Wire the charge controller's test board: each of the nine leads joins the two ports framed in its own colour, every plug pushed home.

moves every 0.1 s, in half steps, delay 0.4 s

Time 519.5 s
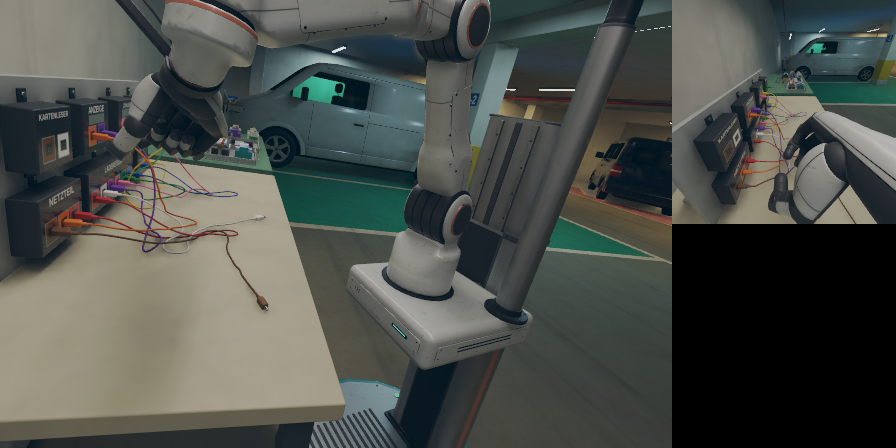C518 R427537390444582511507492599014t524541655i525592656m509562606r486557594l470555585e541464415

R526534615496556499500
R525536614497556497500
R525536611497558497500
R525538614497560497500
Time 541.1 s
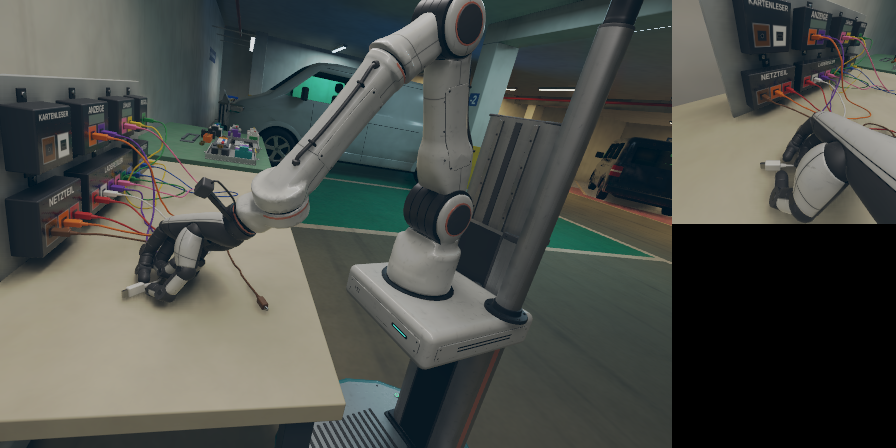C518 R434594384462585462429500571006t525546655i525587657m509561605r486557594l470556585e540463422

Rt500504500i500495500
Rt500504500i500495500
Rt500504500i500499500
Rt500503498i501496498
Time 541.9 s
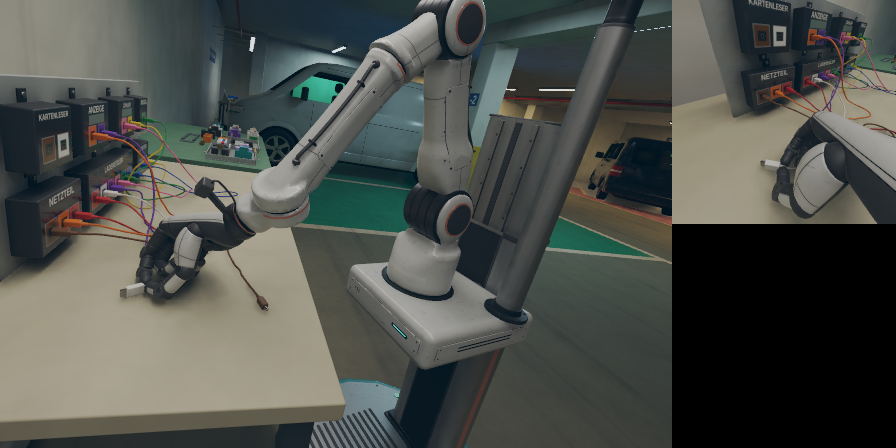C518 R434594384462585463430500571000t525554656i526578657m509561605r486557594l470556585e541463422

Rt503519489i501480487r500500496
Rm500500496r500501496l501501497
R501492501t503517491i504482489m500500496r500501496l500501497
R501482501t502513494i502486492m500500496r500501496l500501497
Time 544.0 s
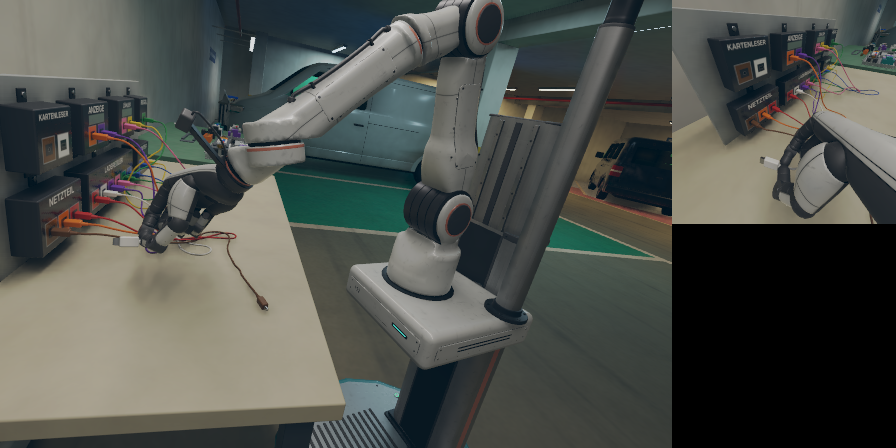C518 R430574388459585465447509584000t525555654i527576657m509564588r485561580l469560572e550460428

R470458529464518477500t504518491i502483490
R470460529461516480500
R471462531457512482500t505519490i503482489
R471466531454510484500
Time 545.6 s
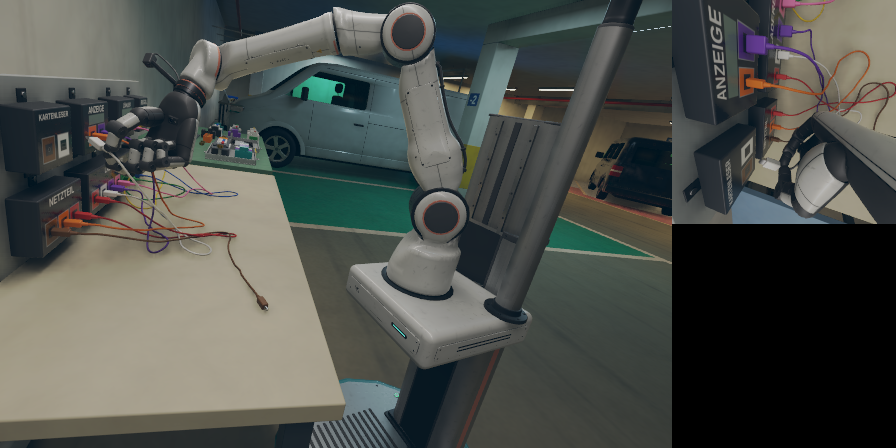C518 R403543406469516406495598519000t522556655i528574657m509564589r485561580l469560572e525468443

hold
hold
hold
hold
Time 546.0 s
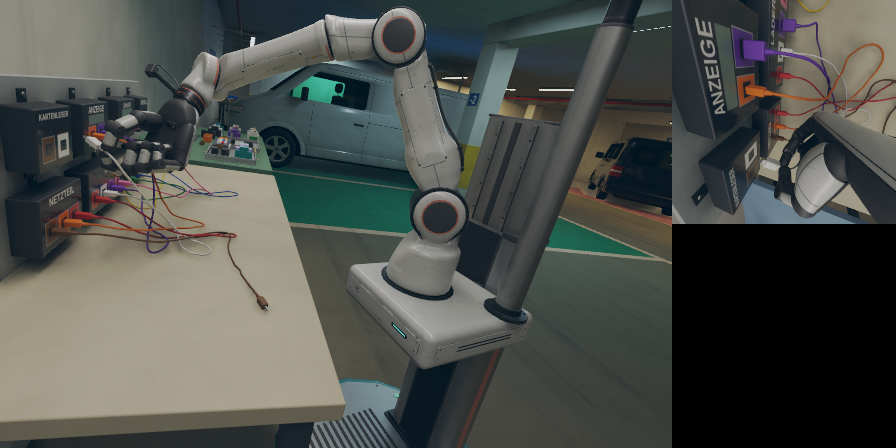C518 R402543407469512406494599514000t522556655i528574657m509564589r485561580l469560572e524468443

hold
hold
R504498498
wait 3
R513500495500500508500
R525504488502502521500
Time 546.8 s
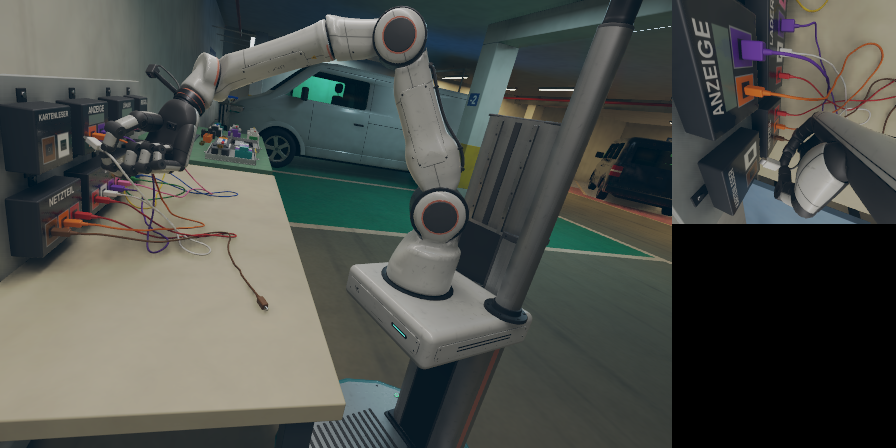C518 R402543407468512406495599514000t522556655i528574657m509564589r485561580l469560572e525468443

R533510482507504531500
R536518482511506535500
R536524482515506536500
R535526481522508535500
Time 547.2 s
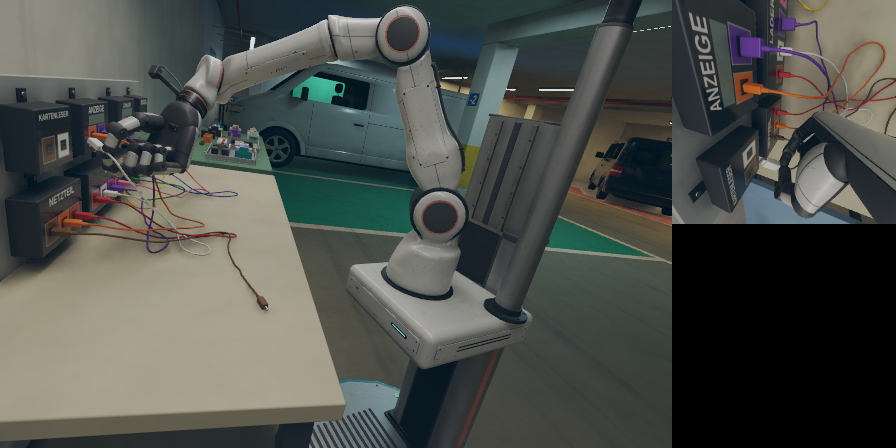C518 R403544406467510406490598514000t522556655i528574657m509564589r485561580l469560572e526467443

R535528481529510533500
R533530482533508529500
R531530482536506523500
R528530482539506520500
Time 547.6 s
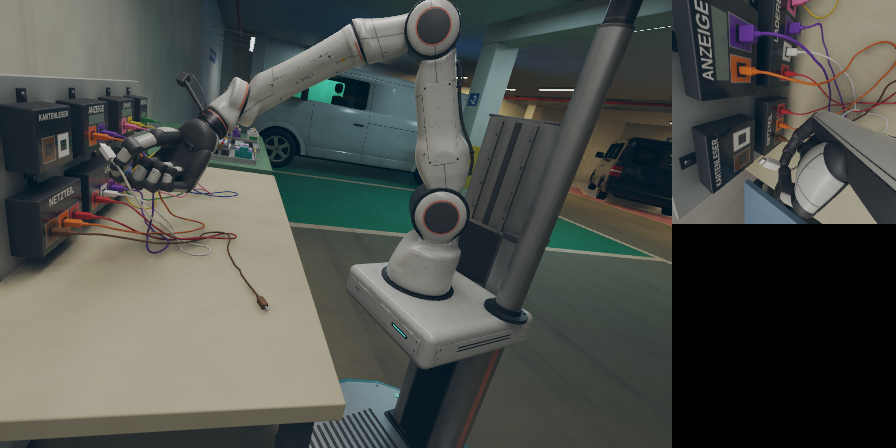C518 R411549402460511409462589527000t522556655i528574657m509564589r485561580l469560572e541462439

R526530481541504514500
R525532479543502510500
R521528481543498507500
R519528482543494504500
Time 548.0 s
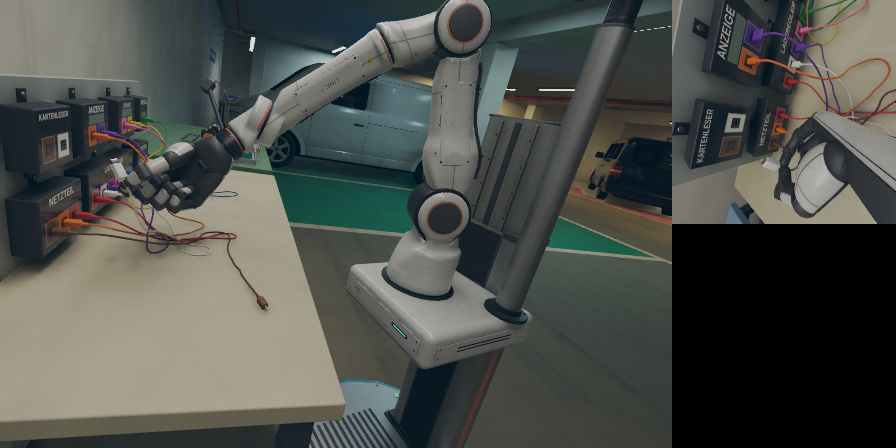C518 R416556399454524414449572547000t522556655i528574657m509564589r485561580l469560572e549460436

R516526483543494504500
R515528481544494503500
R515530481544494500500
R515532481544496494500
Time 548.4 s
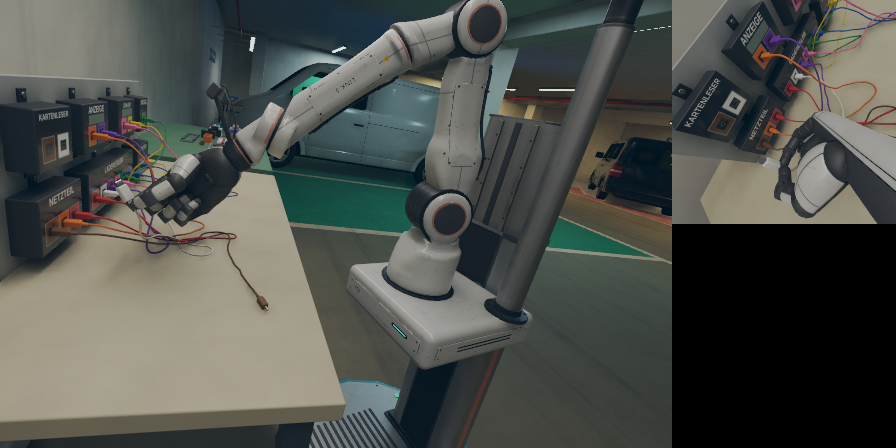C518 R421564395452550427444546569000t522556655i528574657m509564589r485561580l469560572e555459434

R515532481542496490500t504518490i502483489m500500499r500501499
R514534480541496486500t505519489i503481488
R509534481541496483500
R508534483539496479500
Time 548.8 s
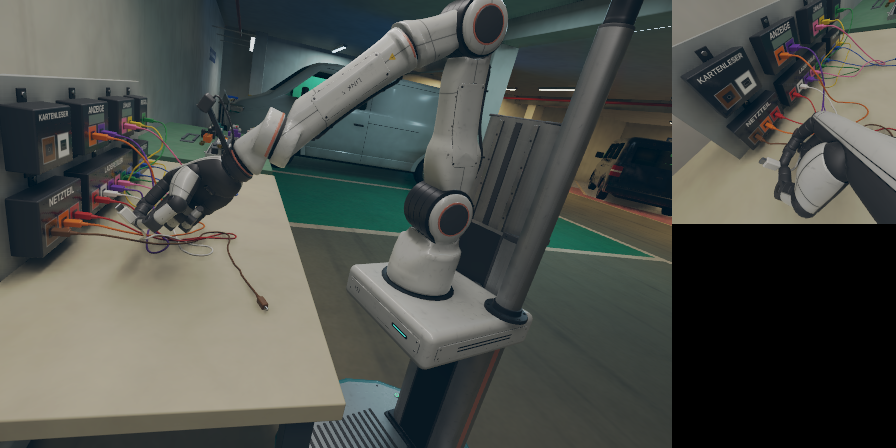C518 R425572392456572446441521578000t522556655i528574657m509564589r485561580l469560572e553459432

R505534486535496475500t506520489
R504536487532498472500
R501530490525498477500
R500524494516500483500
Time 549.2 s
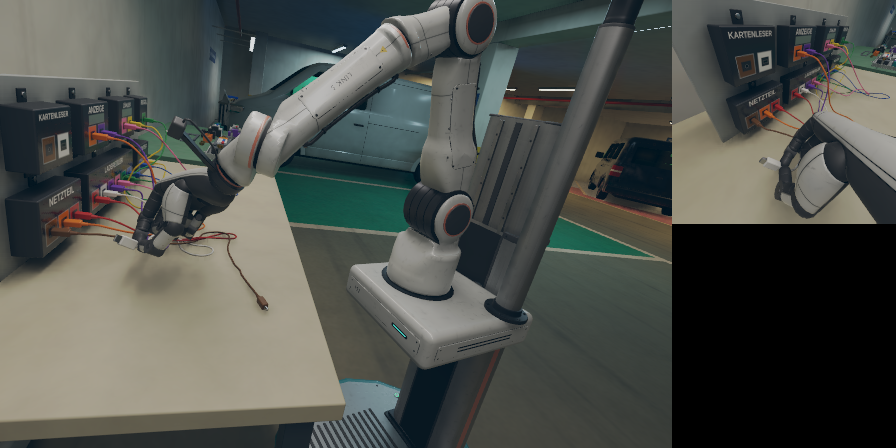C518 R428581389468590471440504580000t521556655i527574657m509564588r486561579l469560572e544461425

R499524499507500490500
R499526501
R500522503
R501518501t505516492i503485491
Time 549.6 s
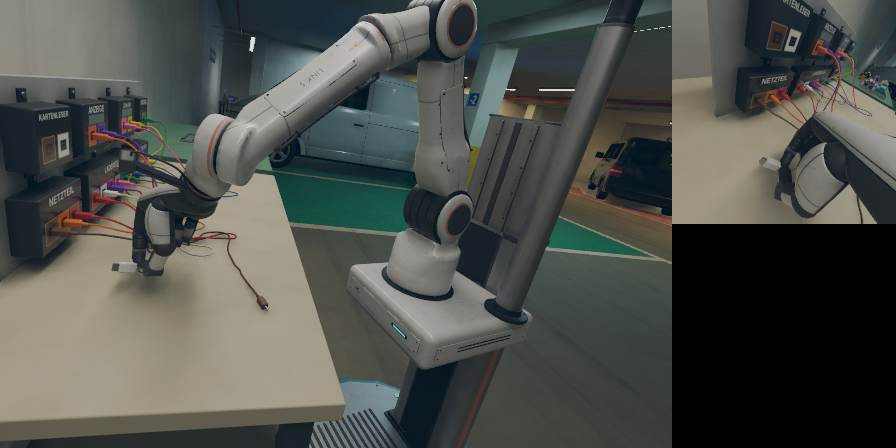C518 R430588388485598489439500579000t521556655i527574657m509564588r486561579l469560572e534466417

R501510501t504512494i502489494m500501499r500501498l500501499
R501502501t504509495i502491495r500501499l500500499
R501502501500500500500t503504497i500497497m500500503r500499502l501499502
Rt503494499i499509499m500498506r500496508l502495506
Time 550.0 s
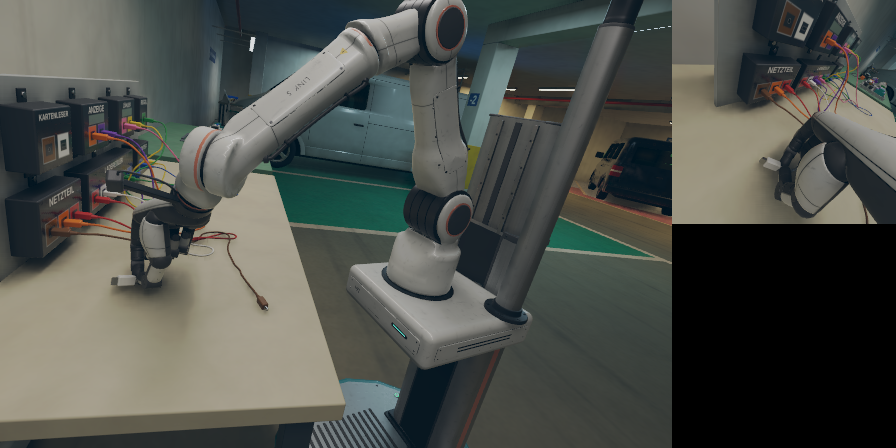C518 R429593388486598489439500579000t521556655i527574657m509564588r486561579l469560572e532467416

R501500501t503488501i498516500m500497510r500497509l502496511
Rt502486501i498517501m499498515r500498507l501498507
Rt500491501i499510501l500500504
Rr500500503l500500503
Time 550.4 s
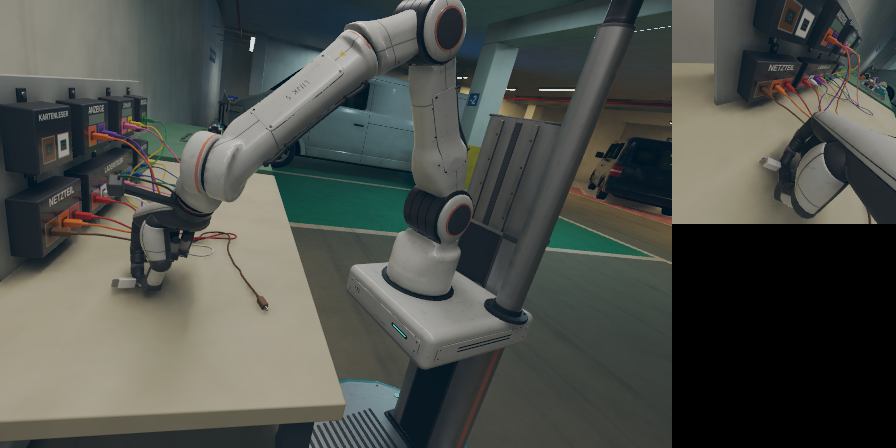C518 R429594388486598489439500579000t522555654i527574656m509564589r486561580l469559572e531468415

Rr500500503
Ri500499500r500500503
Rr500500503l501500502
R501496501r500499502
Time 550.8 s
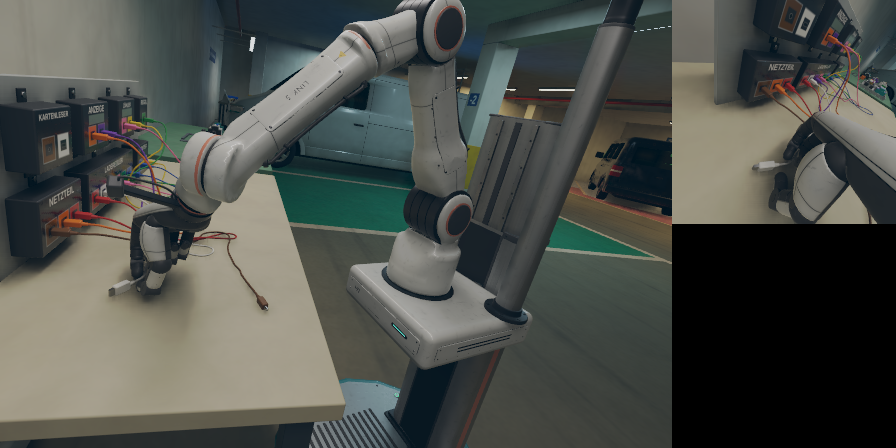C518 R429594388486598489439500579013t525542655i525592657m509561605r486558589l469556582e531468415

R501484501r500499502
R501472501
R503466506
R507468510
R510474507493492507500
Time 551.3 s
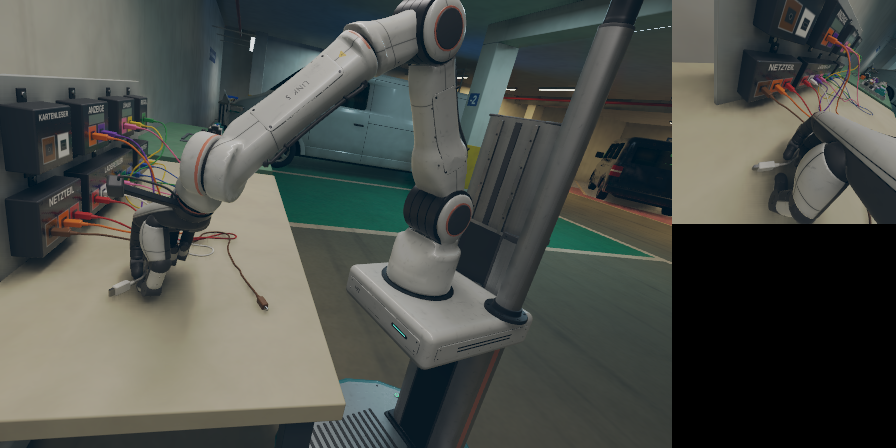C518 R429594388486598489439500579013t524542655i525591657m509561605r486558593l470555585e531468415

R510482501486486515500
R511484500482484519500
R511484500481482518500
R511484500481482518500
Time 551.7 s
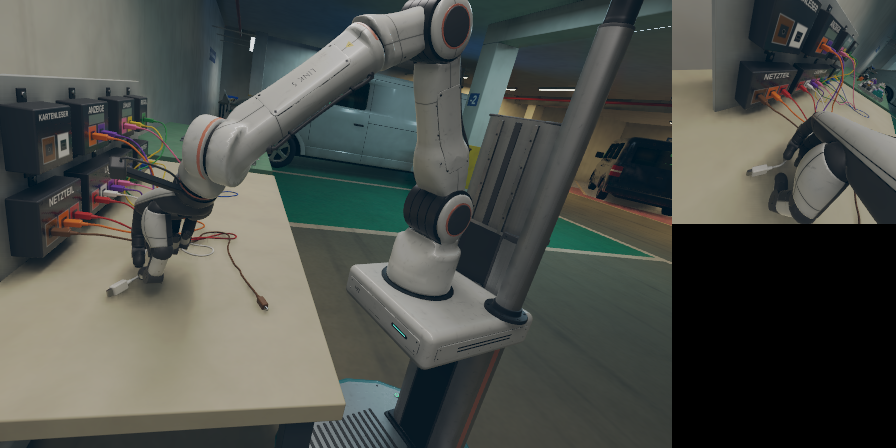C518 R430588389486598489439500579013t524542655i525591657m509561605r486557594l470555585e535466417

R511486500482484519500
R511488500484484517500
R510490498483486515500
R507492498488490510500
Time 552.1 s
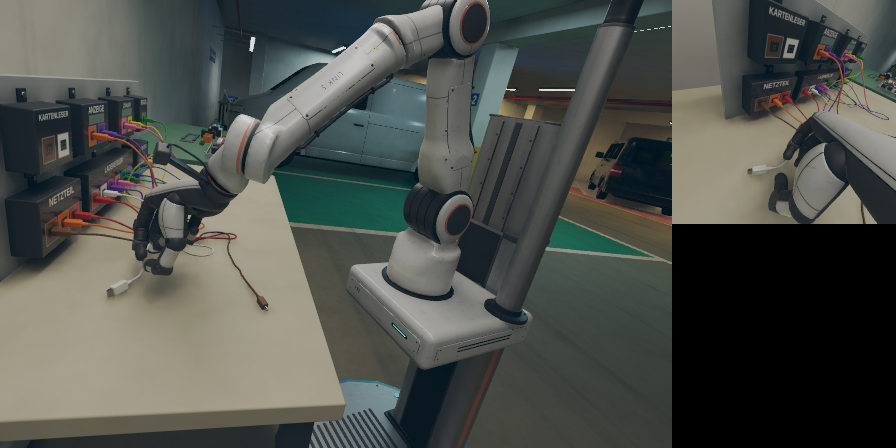C518 R432584388475593473428501570013t524542655i525591657m509561605r486557594l470555585e546461426

R506496500
hold
hold
hold
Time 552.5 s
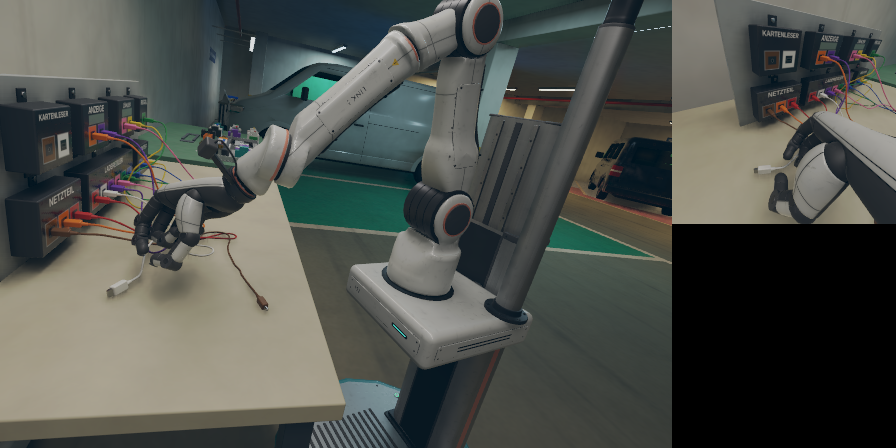C518 R433581386469586459421500561013t524542655i525591657m509561605r486557594l470555585e552460430

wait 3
R499500501
hold
R500498503
hold
hold
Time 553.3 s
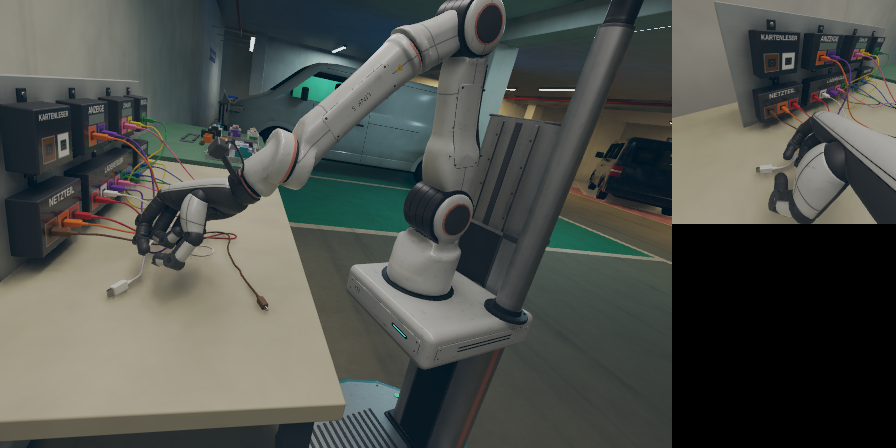C518 R434581386468585458420500560013t524542655i525591657m509561605r486557594l470555585e552460430

R490506496500488500500
R481514494500476500500
R483516495500476500500
R489510495499482501500
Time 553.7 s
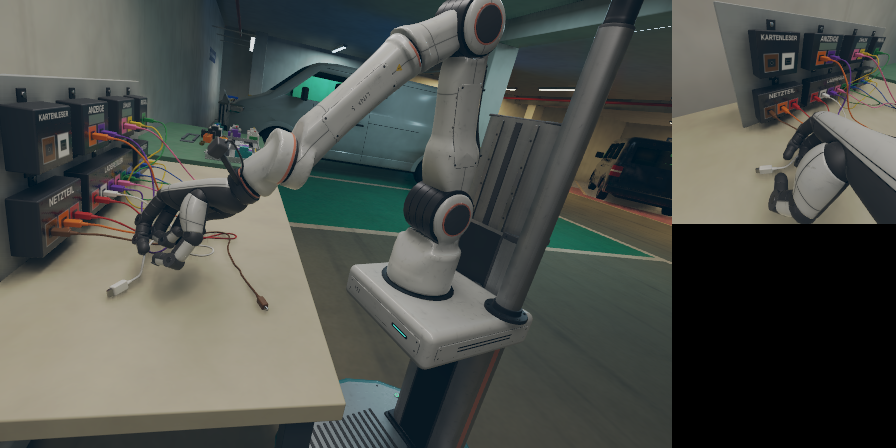C518 R433581386468585458420500560013t524542655i525591657m509561605r486557594l470555585e552460430

R490508496499484501500
R490508496500486500500
R490506496500488500500
R491504495499488501500
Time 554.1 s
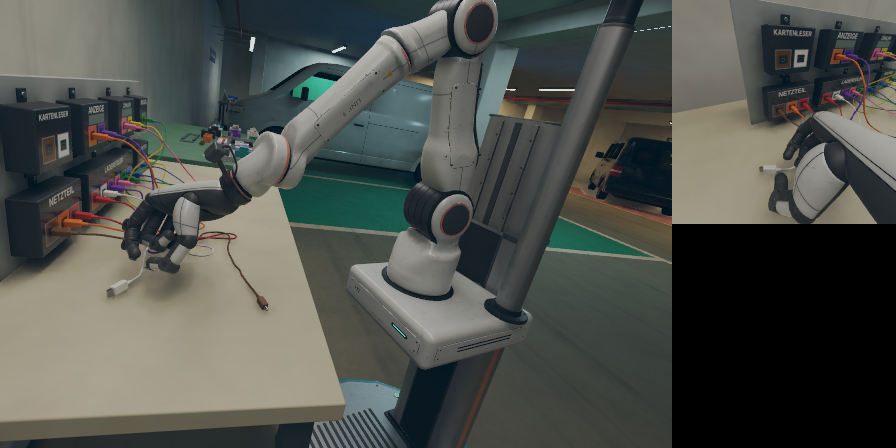C518 R431583385474585454413500549013t524542655i525591657m509561605r486557594l470555585e548460429

R494506497500488500500
R494508497500488500500
R493506496499488501500
R493512496500490500500
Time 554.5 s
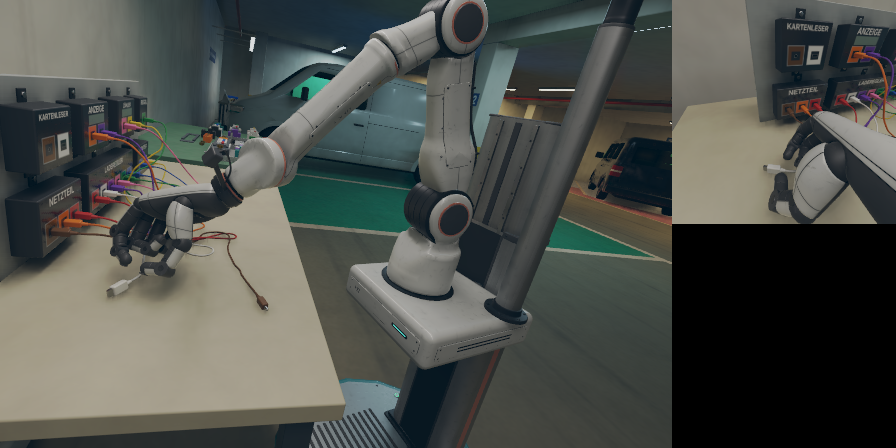C518 R428586383480585451408500538013t524542655i525591657m509561605r486557594l470555585e543461429

R493524493
R494528492
R497526497
R501520501
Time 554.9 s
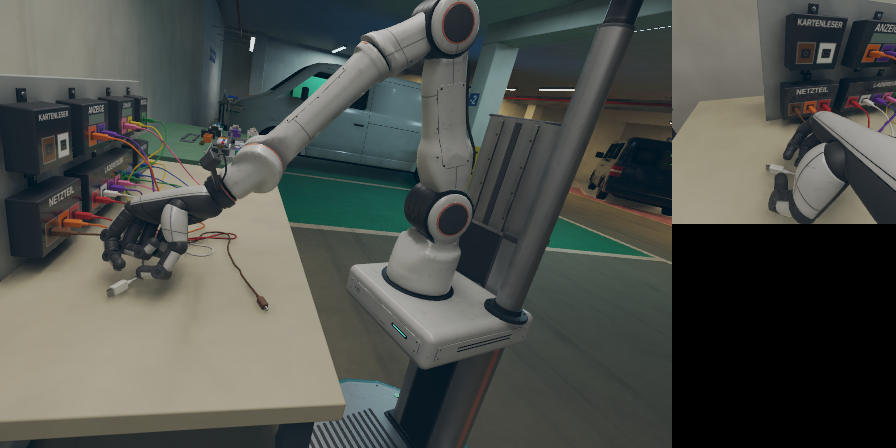C518 R427587382484585450405500531013t524542655i525591657m509561605r486557594l470555585e540462429

R501518501
R501512501
R501510501t499500500
Rt499504500i500495500
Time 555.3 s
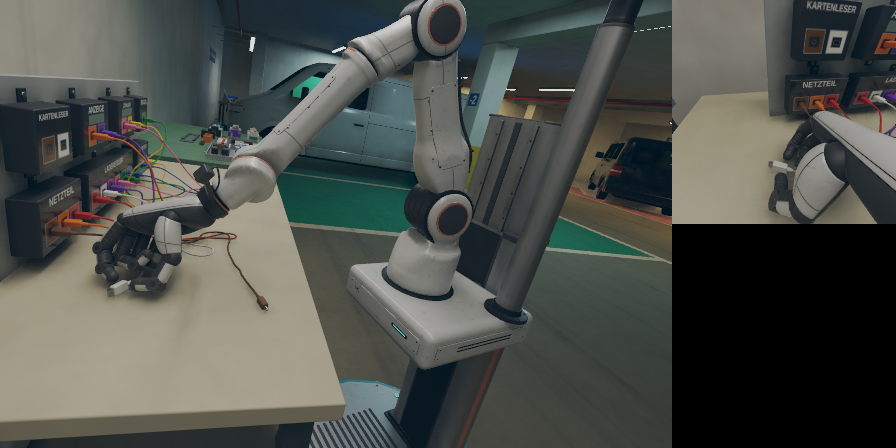C518 R425593381485585450404500529013t524542655i525591657m509561605r486557594l470555585e534464427

hold
hold
Rt498503501i500496501
Ri500496501
